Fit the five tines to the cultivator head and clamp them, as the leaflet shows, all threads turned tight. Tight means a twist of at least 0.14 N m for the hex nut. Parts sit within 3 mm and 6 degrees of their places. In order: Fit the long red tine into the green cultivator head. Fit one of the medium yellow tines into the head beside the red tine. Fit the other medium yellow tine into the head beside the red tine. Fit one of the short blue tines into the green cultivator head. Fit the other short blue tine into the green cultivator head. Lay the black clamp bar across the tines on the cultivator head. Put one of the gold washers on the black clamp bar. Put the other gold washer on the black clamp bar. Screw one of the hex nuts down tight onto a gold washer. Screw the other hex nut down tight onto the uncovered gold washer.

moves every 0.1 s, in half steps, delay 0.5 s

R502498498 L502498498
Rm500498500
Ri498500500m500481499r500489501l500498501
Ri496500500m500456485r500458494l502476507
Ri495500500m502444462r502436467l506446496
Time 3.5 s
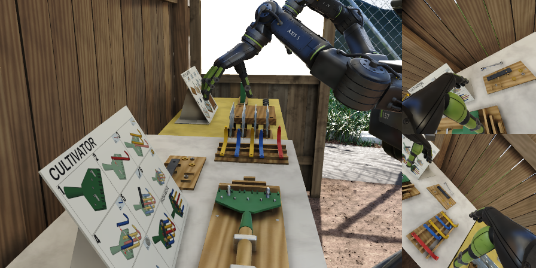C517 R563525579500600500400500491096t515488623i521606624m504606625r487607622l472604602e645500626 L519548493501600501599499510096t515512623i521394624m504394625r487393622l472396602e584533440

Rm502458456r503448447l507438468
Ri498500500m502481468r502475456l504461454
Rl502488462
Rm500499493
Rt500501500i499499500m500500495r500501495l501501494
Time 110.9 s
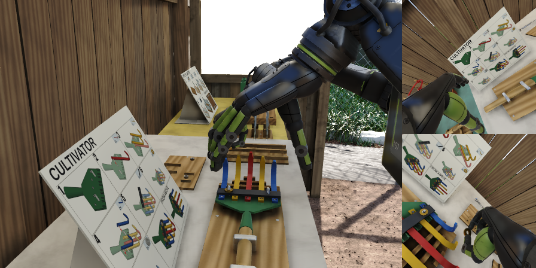C517 R522586489500600500400500500007t517531607i518561608m506545563r490543556l478542551e590532553 L522548368501600500599499484096t515512623i521394624m504394625r487393622l472396602e577543311

R546524433
R534544456499502498500
R520550481t499503498i501495498
R509542498t499501498i501496498m500500501r500500501
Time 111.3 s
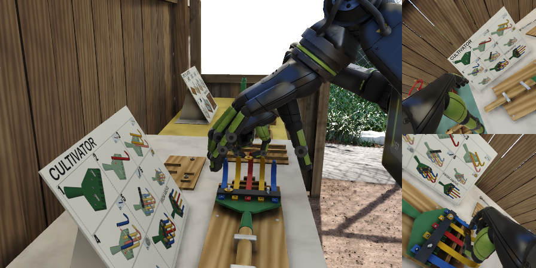C517 R533586469499600500401499513007t517531607i518561608m506545563r490543556l478542551e577527540 L522548368501600500599499485096t515512623i521394624m504394625r487393622l472396602e577543311

R504524505m500500502r500499502l501499502
Rm500499503r500499503
Rt500501499m500499503l501499503
hold
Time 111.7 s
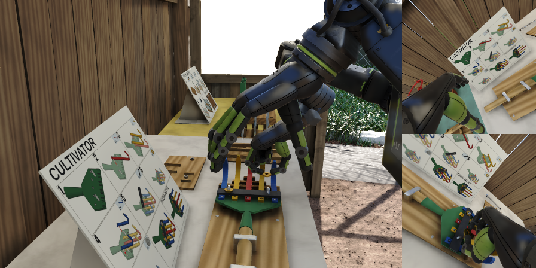C517 R540593458500600500401500515007t517531607i518561608m506545563r490543556l478542551e569527531 L522548367501600500599499485096t515512623i521394624m504394625r487393622l472396602e577543311

R501498502
R501504502
R503510503m500500501r500499501
R503510503
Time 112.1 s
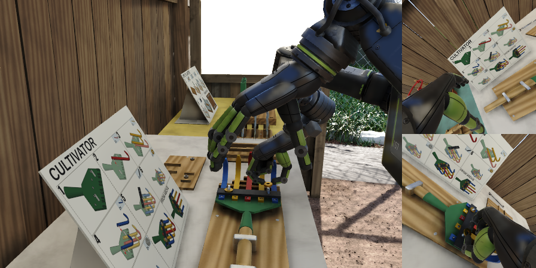C517 R541597458500600500401500515006t517531606i518561608m506544566r490542559l479541553e568531530 L522548368501600500599499484096t515512623i521394624m504394625r487393622l472396602e577543311

R503506503
R501504504
hold
hold
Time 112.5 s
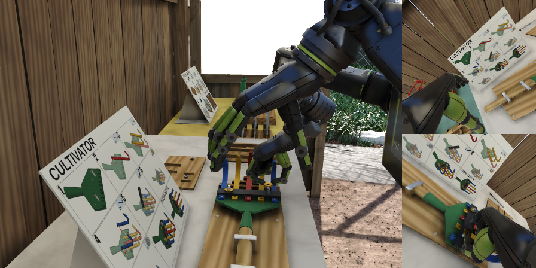C517 R541598458500600500401500515006t517531606i518561608m506544567r490542560l479540554e568531530 L522548368501600500599499485096t515512623i521394624m504394625r487393622l472396602e577543311

R500500500
R502500499
hold
R504500499t500502499r500500499
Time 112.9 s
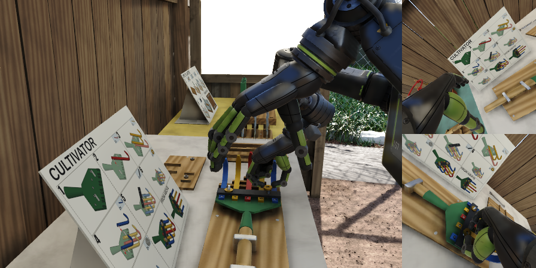C517 R541600459500600500401500515006t517531606i518560608m506544568r490541560l479540554e567532530 L522548368501600500599499484096t515512623i521394624m504394625r487393622l472396602e577543311

R504500502t500503499i501496498m500501499l500500499
Rm500501498r500501498
R504500505t500503498i501495498
R503500503m500500498l500501499
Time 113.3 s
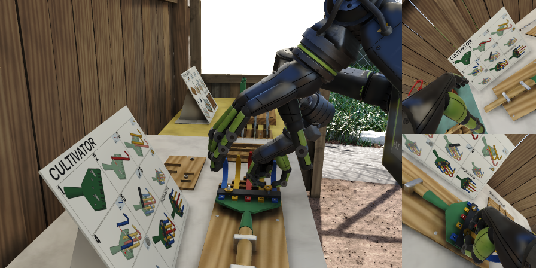C517 R541600459500600500401500515006t517531607i518560608m506544568r490541560l479540554e567533530 L522548368501600500599499484096t515512623i521394624m504394625r487393622l472396602e577543311

R501502502
hold
R500500500r500500499
Rt500503498i500494497m500500499l500500499
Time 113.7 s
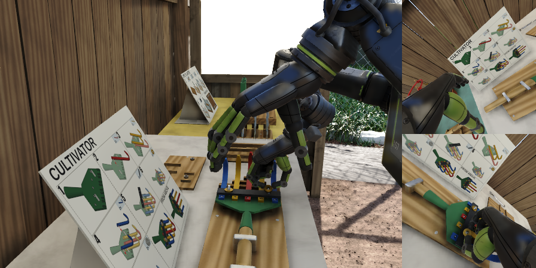C517 R541600459500600500401500515007t517531607i519561608m506545566r490542559l479540554e567533530 L522548368501600500599499485096t515512623i521394624m504394625r487393622l472396602e577543311

Rr499501498
Rm500501498l500500499
R501502502i501494497
R501508502
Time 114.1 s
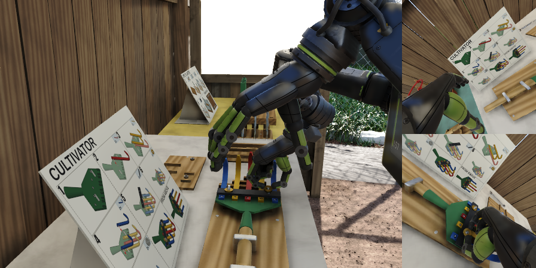C517 R541600459500600500401500515006t517531607i519561608m506544565r490542558l478541553e567533530 L522548368501600500599499484096t515512623i521394624m504394625r487393622l472396602e577543311

R501510502i501495497
R501508502t500501498i501496498m500499501
R501506502m500499503r500499502l501500501
Rt500501499l501499502
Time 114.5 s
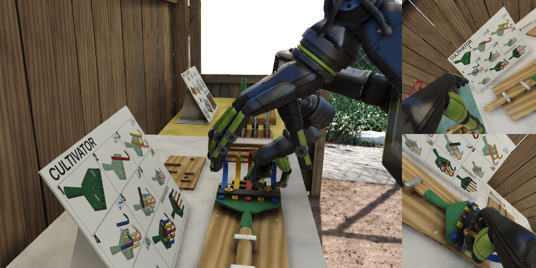C517 R541601459500600500401500515007t517531607i518561608m506545563r490543557l478541552e567533530 L522548368501600500599499484096t515512623i521394624m504394625r487393622l472396602e577543311

Rm500499503r500499503
R503498500
Rt500502499m500500501e499492493
Rt500501499i500499499r500500499
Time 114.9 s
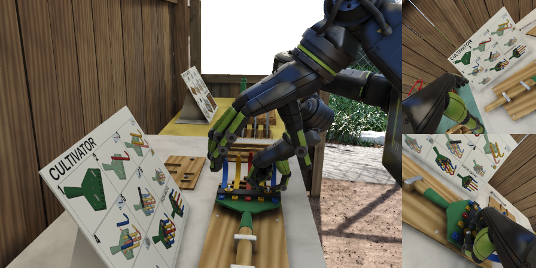C517 R541603459500600500401500515007t517531607i518560608m506544564r490543557l478541552e567535530 L522548368501600500599499485096t515512623i521394624m504394625r487393622l472396602e577543311

R503496500t500499500i500501500m500501499
Rt500496501i500503500
R501494502t500495500i500504500m500500499
R501482504t500498500i499505500m500499502r500500502l500500502
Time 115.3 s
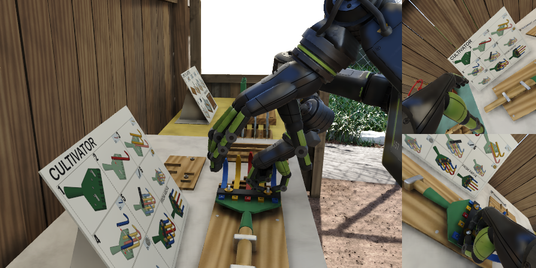C517 R541603459500600500401500515006t517531607i518560608m506544567r490542560l478540554e567534529 L522548368501600500599499485096t515512623i521394624m504394625r487393622l472396602e577543311

R501462504t500500499m500499505r500498503l500500503
R492440512m500500506r500498504l500500503
R478426524m500500505r500498503
R458434543500498500500m500500504r500500502l500500502
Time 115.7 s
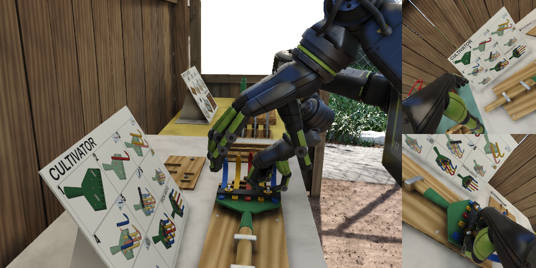C517 R541603458500600500401500515010t517529607i518562608m506545566r490542559l478540554e567533529 L522548368501600500599499485096t515512623i521394624m504394625r487393622l472396602e577543311

R441452560r500500502e542486548
R428472573500498500500r500500502e541502549
R425488578500496500500r500500502l501500501e535514542
R423498580e528516534
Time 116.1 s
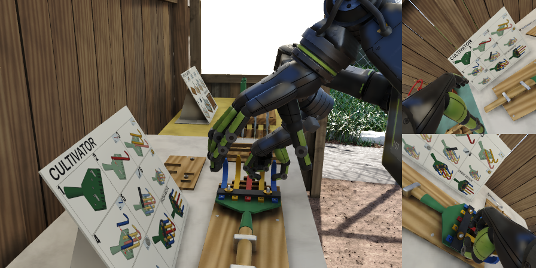C517 R538591461500600500401500515013t517528607i517566608m506544572r490540563l478540557e571528533 L522548368501600500599499484096t515512623i521394624m504394625r487393622l472396602e577543311

R423500577500496503500t501500500r500501501l501499501
R425504575500496503500
R425512578500496503500
R426524574
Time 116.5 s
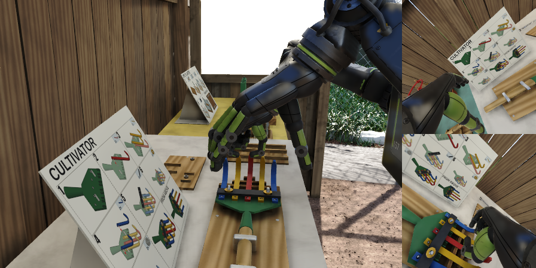C517 R526584473501600500401501513012t517528606i517567608m506543574r490539565l478540558e578526541 L522548368501600500599499484096t515512623i521394624m504394625r487393622l472396602e577543311

R431538570501498502500e492524499
R437550562
R444556554500498503500
R458552543498498501500
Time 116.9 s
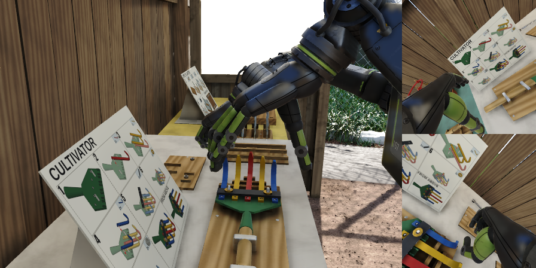C517 R509585490500600500401500510012t517527606i517567608m506543574r490540566l479539559e582531547 L522548368501600500599499484096t515512623i521394624m504394625r487393622l472396602e577543311

R470540530
R484522516
hold
hold
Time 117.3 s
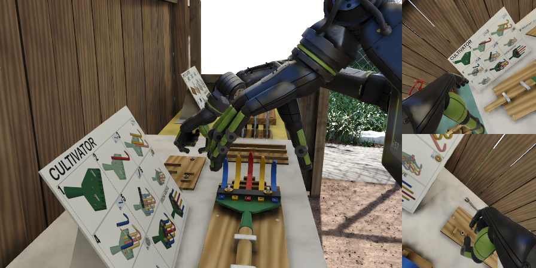C517 R492596507500600500400500508012t518527606i517567608m506543574r490540566l479539559e581539547 L522548368501600500599499485096t515512623i521394624m504394625r487393622l472396602e577543311

hold
hold
R503510497
R505524493
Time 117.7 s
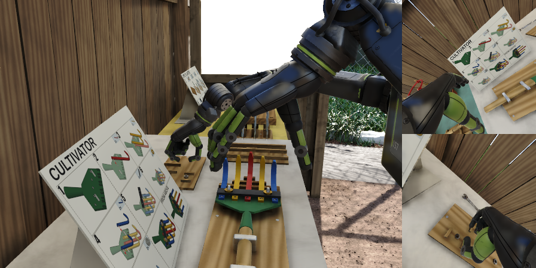C517 R488602511500600500400500508012t518527606i517567608m506543574r490540566l479539559e579542546 L522548368501600500599499484096t515512623i521394624m504394625r487393622l472396602e577543311

R506536492
R505538493
R505536496e492510494
R502530499
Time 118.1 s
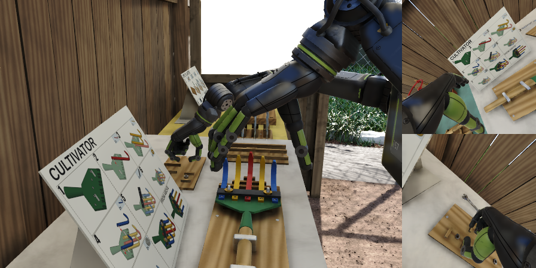C517 R488603511500600500400500508012t518527606i517567608m506543574r490540566l479539559e579543546 L522548368501600500599499485096t515512623i521394624m504394625r487393622l472396602e577543311

R503522500
R503516500
R503508500
hold
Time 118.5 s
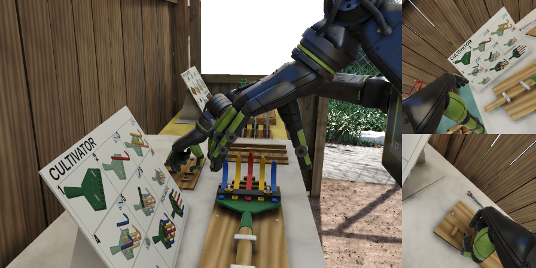C517 R489611509500600500400500508012t518527606i517567608m506543574r490540566l479539559e578546546 L522548368501600500599499485096t515512623i521394624m504394625r487393622l472396602e577543311

hold
Rt500505500i501496501
hold
Ri500496501
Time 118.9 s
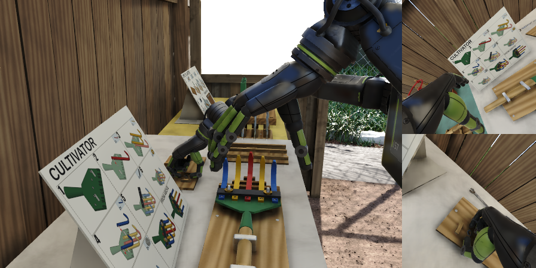C517 R489615509500600500400500508012t518528606i517566607m506543574r490540566l479539559e578547545 L522547368501600500599499484096t515512623i521394624m504394625r487393622l472396602e577543311

Ri500495500
Rt500501500
Rt500501500i501495500
Rt500502500i501496501
Ri500498501
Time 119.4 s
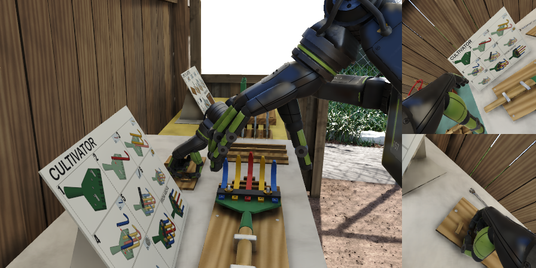C517 R489615509500600500400500508007t518531606i518563607m506543574r490540566l479539559e578547545 L522548368501600500599499485096t515512623i521394624m504394625r487393622l472396602e577544311

Rt500501499i500499499
Rt500503498i500497498m500500497r500500497l500500498
hold
Rt501504499i501496499m500500497r500500497l501500497
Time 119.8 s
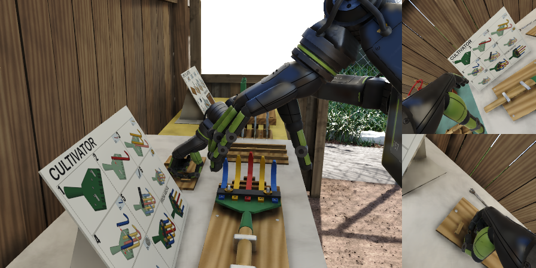C517 R489615509499600500400499508003t518533606i519559607m506543574r490540566l479539559e578547545 L522548368501600500599499484096t515512623i521394624m504394625r487393622l472396602e577544311

Rt501504499m500500497r500500497
Rm500500497r500500497l501501498
Rm500500497r500500497l500500498
R504500502i500495498m500500497r500500497l500500498
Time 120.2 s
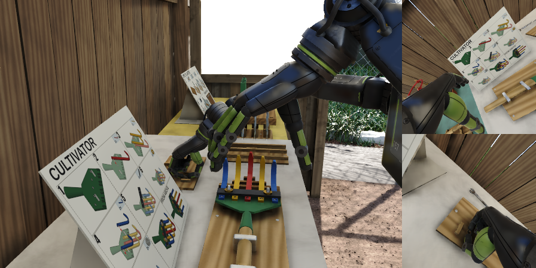C517 R489615509499600500400500508002t517534606i518558607m506544573r490540565l479539558e578547545 L522548368501600500599499484096t515512623i521394624m504394625r487393622l472396602e577544311

R504490502
R503476500t500504498m500500497r500501497l500501498
R501454502
R503438500m500500497l500501498
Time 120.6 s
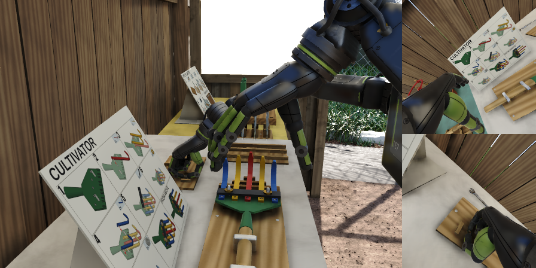C517 R489615509499600500400499508002t518534606i519558607m506544568r490540561l479540555e578547545 L522548368501600500599499484096t515512623i521394624m504394625r487393622l472396602e577544311

R504420499500502500500
R506408492m500501498r500501499l500501499e503456497
R518414475500502500500e505452496
R532428450500502500500
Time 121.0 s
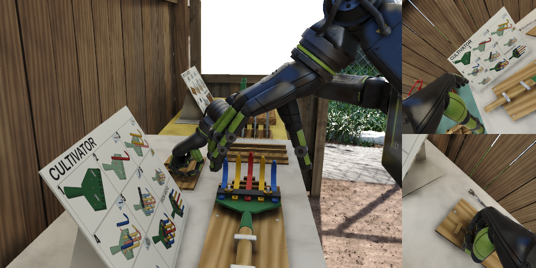C517 R489612509500600500400500508002t518534606i518558608m506544566r490540558l479540553e578546546 L522548368501600500599499484096t515512623i521394624m504394625r487393622l472396602e577544311

R543452430502504499500m500501500r499501499
R550474419502504499500
R553490414500504500500
R553496414500504500500
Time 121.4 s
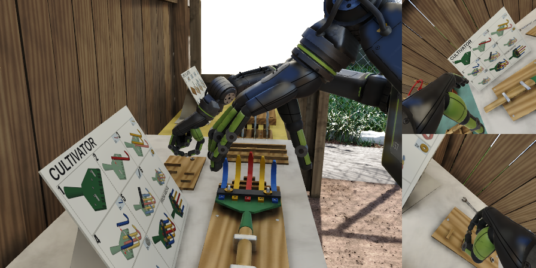C517 R490593506500600500400500509002t518534606i518558608m506544563r490541557l478541551e580537546 L522547368501600500599499484096t515512623i521394624m504394625r487393622l472396602e577543311

R553500414e475482466
R553500414499504498500e472480461
R553504417e470484455
R550510422500502500500
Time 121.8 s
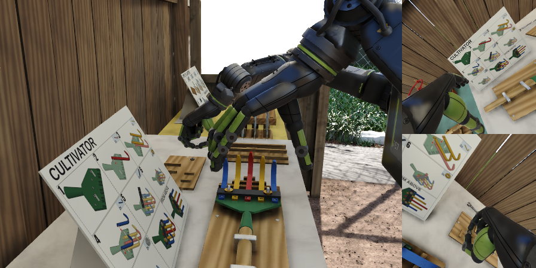C517 R500586489499600500401499512003t518534606i518558608m506545563r490542556l478542551e578532543 L522548368501600500599499485096t515512623i521394624m504394625r487393622l472396602e577543311

R538530442
R527548467
R517548489
R508538501
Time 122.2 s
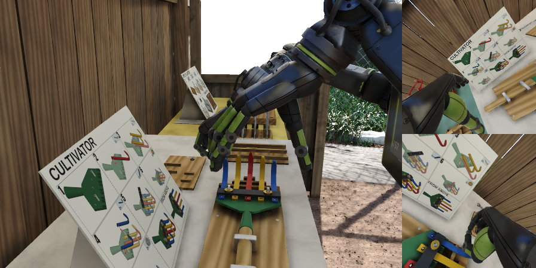C517 R510586473500600500401500515003t518534606i518558608m506545563r490542556l478542551e574529537 L522548368501600500599499484096t515512623i521394624m504394625r487393622l472396602e577543311

R503518503
hold
R501498502
hold
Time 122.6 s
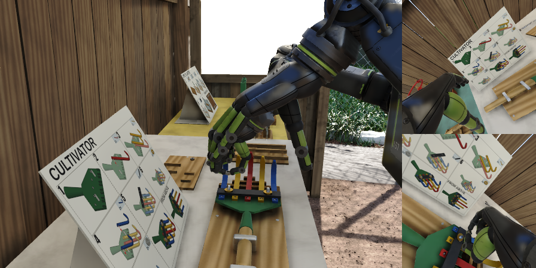C517 R517595461500600500401500515003t518534606i518558608m506545563r490542556l478542551e567531530 L522548368501600500599499485096t515512623i521394624m504394625r487393622l472396602e577543311

hold
hold
hold
R501498504
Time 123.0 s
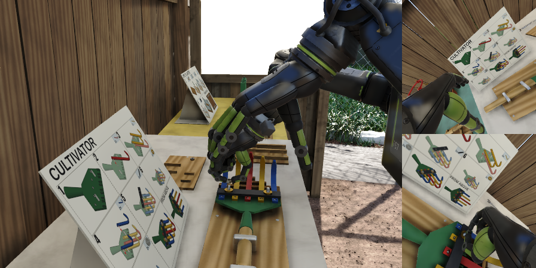C517 R517597462500600500401500515003t518534606i518558608m506545563r490542556l478542551e567533530 L522548368501600500599499484096t515512623i521394624m504394625r487393622l472396602e577543311

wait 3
R503504500
R503512500
R503512500
R501508502
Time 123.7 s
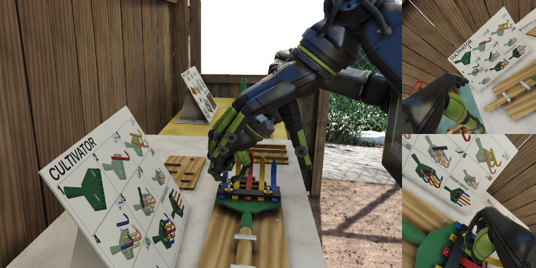C517 R517598462500600500401500515003t518534606i518558608m506545563r490542556l478542551e567533530 L522548368501600500599499484096t515512623i521394624m504394625r487393622l472396602e577543311

hold
R501500504
R501498502
hold
R502498499
